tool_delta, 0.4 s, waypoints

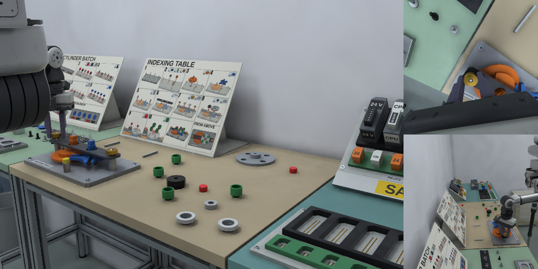R -438 297 1145, 0 100 -1, 99 1 10, 29. Base. Camera 368, 0 26 97, 100 2 0

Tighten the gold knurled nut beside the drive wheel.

R499501499500500537515 B500500500
